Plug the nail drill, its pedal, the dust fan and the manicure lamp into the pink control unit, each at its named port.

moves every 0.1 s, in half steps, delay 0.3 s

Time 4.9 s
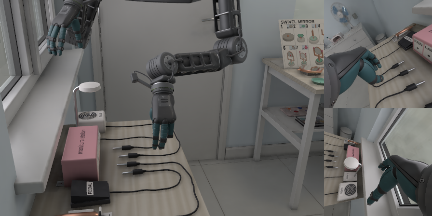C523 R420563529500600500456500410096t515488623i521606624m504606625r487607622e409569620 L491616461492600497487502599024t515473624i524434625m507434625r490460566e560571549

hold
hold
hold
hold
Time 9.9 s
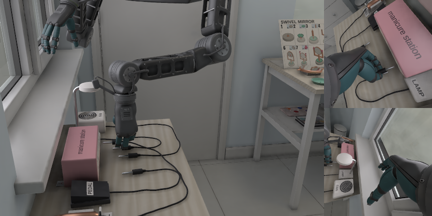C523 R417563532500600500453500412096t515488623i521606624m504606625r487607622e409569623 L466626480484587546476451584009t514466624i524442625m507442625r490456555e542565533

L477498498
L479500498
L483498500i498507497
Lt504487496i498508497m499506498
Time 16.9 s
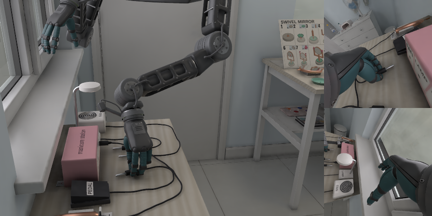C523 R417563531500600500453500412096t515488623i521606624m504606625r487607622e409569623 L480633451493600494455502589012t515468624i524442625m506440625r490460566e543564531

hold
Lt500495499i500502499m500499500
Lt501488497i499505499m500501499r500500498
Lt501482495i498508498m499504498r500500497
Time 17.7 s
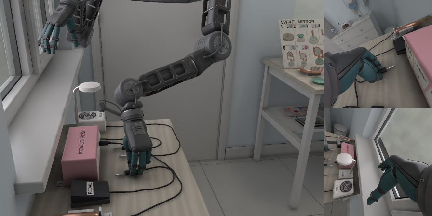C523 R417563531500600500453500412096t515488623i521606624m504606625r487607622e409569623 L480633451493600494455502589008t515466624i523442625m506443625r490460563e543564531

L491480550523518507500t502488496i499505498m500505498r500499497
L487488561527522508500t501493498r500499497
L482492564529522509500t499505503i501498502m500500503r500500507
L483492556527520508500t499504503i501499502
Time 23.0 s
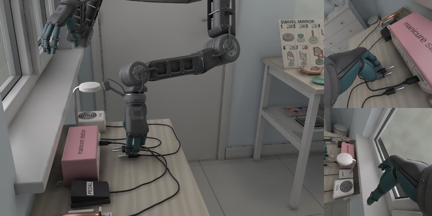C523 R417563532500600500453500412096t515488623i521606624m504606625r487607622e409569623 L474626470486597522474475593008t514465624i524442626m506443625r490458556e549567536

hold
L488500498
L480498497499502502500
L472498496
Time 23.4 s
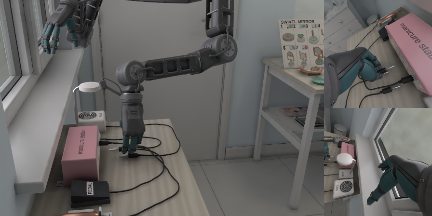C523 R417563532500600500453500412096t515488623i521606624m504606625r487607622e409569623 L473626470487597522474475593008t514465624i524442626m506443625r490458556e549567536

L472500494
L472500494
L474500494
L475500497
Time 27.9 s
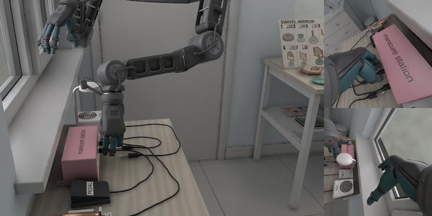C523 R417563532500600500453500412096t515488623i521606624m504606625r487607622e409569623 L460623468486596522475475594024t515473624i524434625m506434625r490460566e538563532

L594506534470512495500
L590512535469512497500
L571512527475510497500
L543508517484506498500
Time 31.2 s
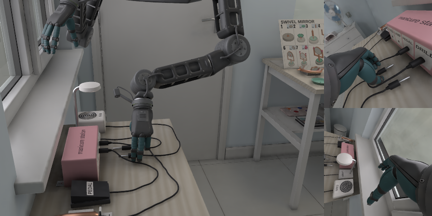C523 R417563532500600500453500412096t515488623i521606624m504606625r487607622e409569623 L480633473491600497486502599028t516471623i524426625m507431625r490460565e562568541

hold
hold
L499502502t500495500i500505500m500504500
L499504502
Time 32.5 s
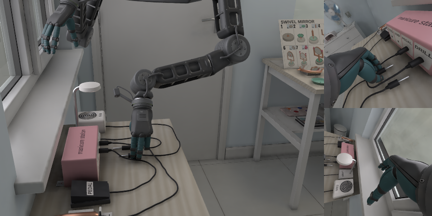C523 R417563532500600500453500412096t515488623i521606624m504606625r487607622e409569623 L480633473491600497486501599016t515471625i524440626m507438625r490460566e561568541

Lt500498499i499502499m499500500
Lt501490498i499506498m500503499r500500499
Lt501483496i498509497m499505497r500500497
Lt502480494i498511496m500508497
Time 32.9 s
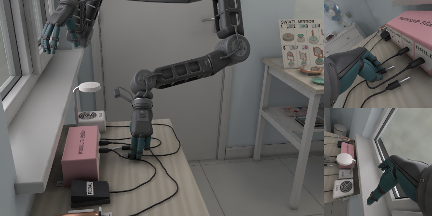C523 R417563531500600500453500412096t515488623i521606624m504606625r487607622e409569623 L480633472491600497486502599012t515469625i524443626m507443625r490460566e561568541

L509504504r500500497
L523498502r500500497e525494497
L533484502
L532460501t502484495i498509497m499505497r500500497
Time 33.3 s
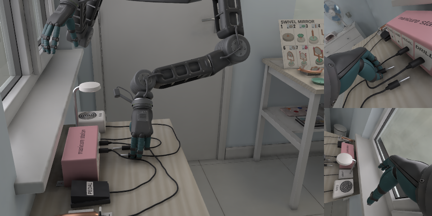C523 R417563532500600500453500412096t515488623i521606624m504606625r487607622e409569623 L480633473491600497486502599008t515466625i524443626m506443625r490460563e562568541

L516442493t502487496i498508497m499504498
L499438476500496500500r500499497
L487450450500494500500
L481472428502490501500m500505498r500499498
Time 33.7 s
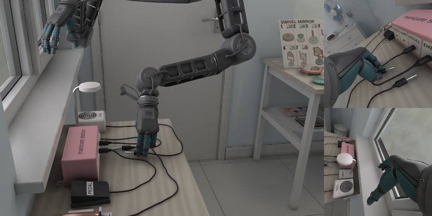C523 R417563532500600500453500412096t515488623i521606624m504606625r487607622e409569623 L485628473491600497486502599008t514466624i524443626m506443625r490459560e568566540

L479492415502488501500e447488458
L480502413501488503500
L480510424502490501500t502485495i498509497m499506497r500499499
L482524448502494501500t503483495i498510497
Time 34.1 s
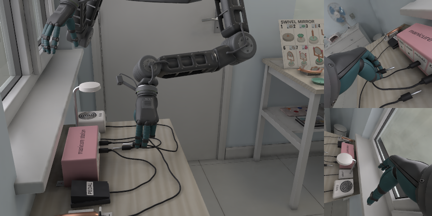C523 R417563532500600500453500412096t515488623i521606624m504606625r487607622e409569623 L483620463491600497481501598009t514466624i524443626m506443625r490458557e561565534

L481532471500496500500t503482494i498511496m500507497
L481528488
L481516495
L488506498
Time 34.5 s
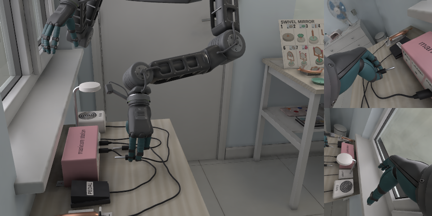C523 R417563531500600500453500412096t515488623i521606624m504606625r487607622e409569623 L479623449490599498475500597008t514466624i525443626m506443625r490457556e551562528

hold
hold
hold
hold
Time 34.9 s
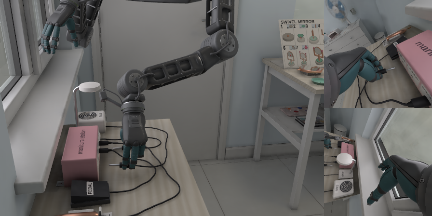C523 R417563532500600500453500412096t515488623i521606624m504606625r487607622e409569623 L476626448490599497475500597008t514466624i525444626m507443625r490457556e547562528

L493500497500494500500
L482500495500488500500
L473498492499484502500
L471496493499486502500
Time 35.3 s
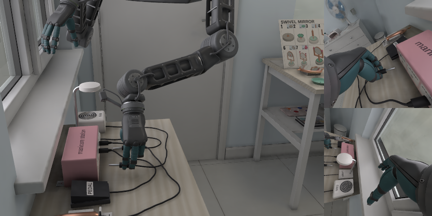C523 R417563532500600500453500412096t515488623i521606624m504606625r487607622e409569623 L476626448490599497473500596008t514466624i525444626m507443625r490457556e547562528

L474498494500492500500
L475498497
L475500497
L477498498
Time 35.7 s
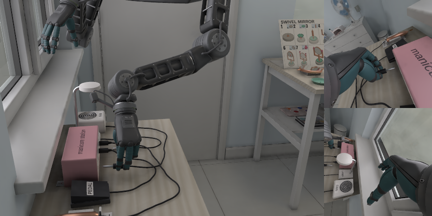C523 R417563532500600500453500412096t515488623i521606624m504606625r487607622e409569623 L471626447490599496465500594008t514466624i525444626m507443625r490457556e539561527

L477498498t504482494i496511496
L479498498
L483498500
hold
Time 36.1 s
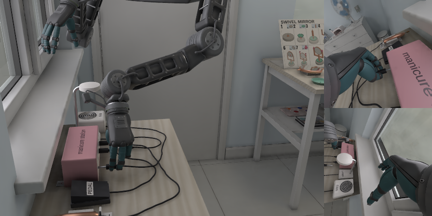C523 R417563532500600500453500412096t515488623i521606624m504606625r487607622e409569623 L467626446490599496465500594008t514466624i525443626m507443625r490457556e534560527

hold
L496500500
hold
L491498501t505476491i497515494m499511495
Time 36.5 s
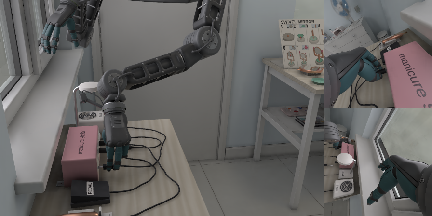C523 R417563532500600500453500412096t515488623i521606624m504606625r487607622e409569623 L465625446491599496465500594008t514466624i523443626m507443625r490457556e532559526

L482498502t506475490i497516493m499511494
L476496501
L470494501
L464494503
L460494504
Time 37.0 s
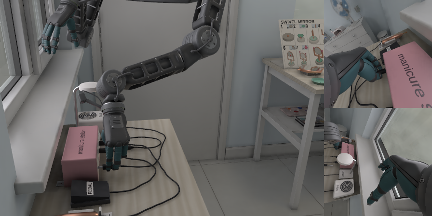C523 R418563532500600500453500412096t515488623i521606624m504606625r487607622e409569623 L464625446491600496464501593007t513465624i523443626m507443625r490457556e531558526

L457492505t505475490i498515494
L460492504
L462492505500502504500
L463492503
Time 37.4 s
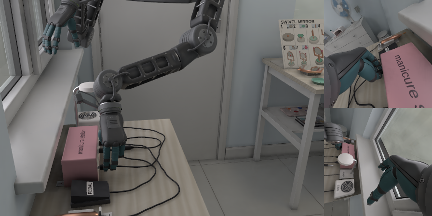C523 R418563531500600500453500412096t515488623i521606624m504606625r487607622e409569623 L462625446492600496464501593007t513464624i524442626m506442625r490457556e527557526

L463492503
hold
hold
L473494503t505479492i496514495m499512495
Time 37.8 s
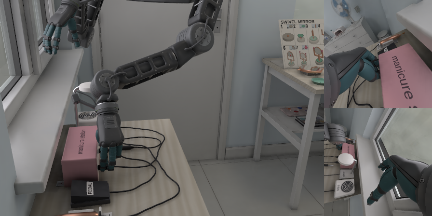C523 R418563532500600500453500412096t515488623i521606624m504606625r487607622e409569623 L461625446493600496463501593007t512464624i525442626m506441625r490457556e525556526

L486496503
L497498503t505481493i497513495m500510496
L506500502t505482494
L510500502t504483494
L510500502t502487496i498509497m499507497
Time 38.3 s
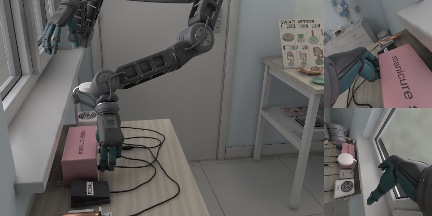C523 R417563532500600500453500412096t515488623i521606624m504606625r487607622e409569623 L461625446491600496464501593007t512464624i524442627m505441625r490457556e528557526

L506500502t500495498i499503499m499502499
L504500501t499500500i499499500m500498500
Lt499503500i499497500m500496500
Lt499504500i500495500m500495500
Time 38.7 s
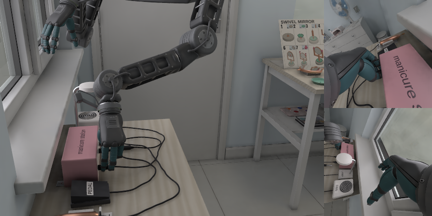C523 R417563532500600500453500412096t515488623i521606624m504606625r487607622e409569623 L462625446490599496465500594008t514465624i525442626m506442625r490457556e530558526

Lt500506500i500492499m500494500r500502504
L500498500t501504500i499495499m500497500r500503506
Lt502502500i499498499r500502507
Lr500500506
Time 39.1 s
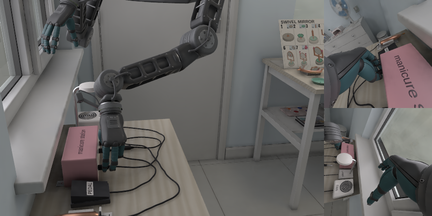C523 R417563532500600500453500412096t515488623i521606624m504606625r487607622e409569623 L463625446490599496465500594016t513469624i525438626m506437625r490457556e530558526

Li500501500
L504490500t500502500i500499500m500499500e511498494
L512474502r500500501
L531464508
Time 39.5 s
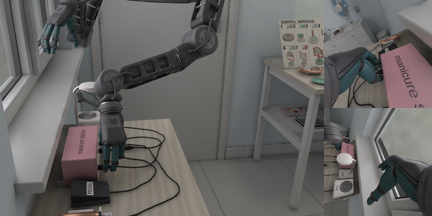C523 R417563532500600500453500412096t515488623i521606624m504606625r487607622e409569623 L462625446490599496465500594022t515471624i524435625m506435625r490460564e530558526

L556468517
L561482541500504500500
L547498572500510500500
L528508599499514497500
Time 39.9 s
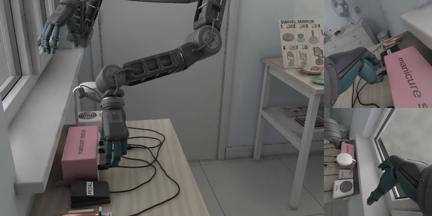C523 R417563532500600500453500412096t515488623i521606624m504606625r487607622e409569623 L468619447490599496465500594025t515473624i524434625m506434625r490460566e539560527

L520512610499516497500e570524546
L518512610499516497500e567518543
L519512606500518500500e563512542
L515510594500516500500e551510539
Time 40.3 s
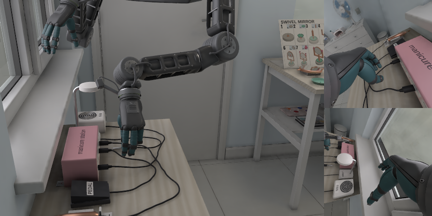C523 R417563532500600500453500412096t515488623i521606624m504606625r487607622e409569623 L475620462490599496472501596025t515473624i524434625m506434625r490460566e554566535

L510508575500512500500e538506530
L506504545
L503502520501502498500
hold
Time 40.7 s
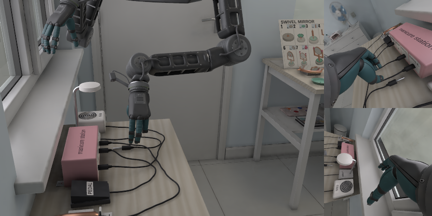C523 R417563532500600500453500412096t515488623i521606624m504606625r487607622e409569623 L478622482491599496483502598025t515473624i524434625m506434625r490460566e565568543

hold
hold
L493512508500502500500
L487526516
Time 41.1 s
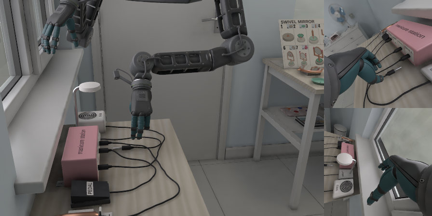C523 R417563532500600500453500412096t515488623i521606624m504606625r487607622e409569623 L479622486491600497484502599025t515473624i524434625m506434625r490460566e566568544

L488536515500502500500
L494536504
L500530494
L502522490
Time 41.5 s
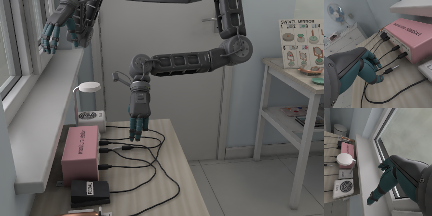C523 R417563532500600500453500412096t515488623i521606624m504606625r487607622e409569623 L477627488491600497485502599025t515473624i524434625m506434625r490460566e564569545

L500516489
L498514489
L486510492
L475504497t500494500i500505500m500505500
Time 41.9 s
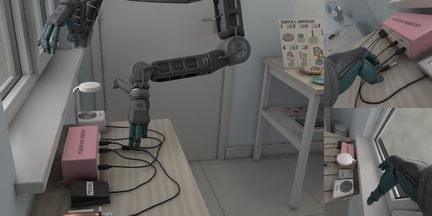C523 R417563532500600500453500412096t515488623i521606624m504606625r487607622e409569623 L477632487491600497485502599025t515473624i524434625m506434625r490460566e563570545

L479504498
L491504496i500505500m500505500
Lt500495500i500505500m500505500
L500504500t500496500i500505500m500504500
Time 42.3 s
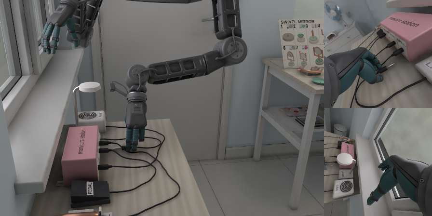C523 R417563532500600500453500412096t515488623i521606624m504606625r487607622e409569623 L474633486491600497485502599017t515469624i524437625m506437625r490460566e559570545

L500504500t501500500i500501500m500505500
Lm500505500
Lt501492498i499505499m500502499
Lt501485496i499508498m500504498r500500497
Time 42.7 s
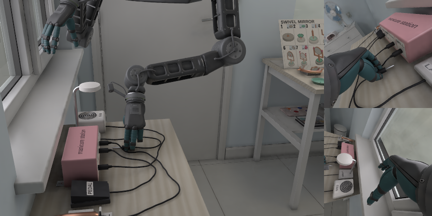C523 R417563531500600500453500412096t515488623i521606624m504606625r487607622e409569623 L474633485491600496485502599011t514467625i524441626m506442625r490460566e559570545

Lt502480493i498510496m500506496
Li498510496r500500497
Lt502481494r500500497
L503490503499500502500t502482494m499507497
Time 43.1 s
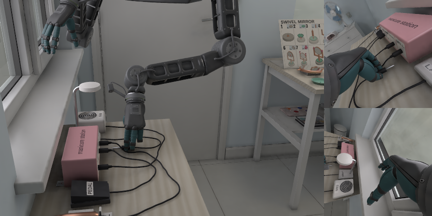C523 R417563532500600500453500412096t515488623i521606624m504606625r487607622e409569623 L474633485491600496485502599008t515466624i524442626m506443625r490460563e559570545

L506470502499500504500r500500497e521494495
L510446495500500506500
L514430480501498509500r500499497
L517440457502496505500
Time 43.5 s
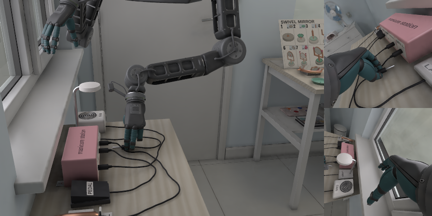C523 R417563532500600500453500412096t515488623i521606624m504606625r487607622e409569623 L474631486490599496485503599008t515465624i524441626m506443625r490460560e561570545

L517466429506492500500
L514488409510488497500r500499498
L513498400510488495500
L506510417508490495500e462482455
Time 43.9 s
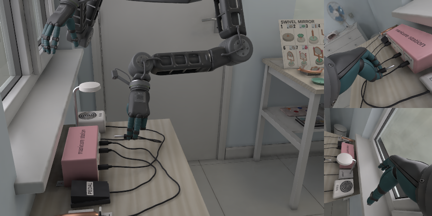C523 R417563532500600500453500412096t515488623i521606624m504606625r487607622e409569623 L477620478487599497483500598008t515465624i524441626m506443625r490459557e563568541

L497526441506494496500
L483532468503496499500
L473528485
L476516495
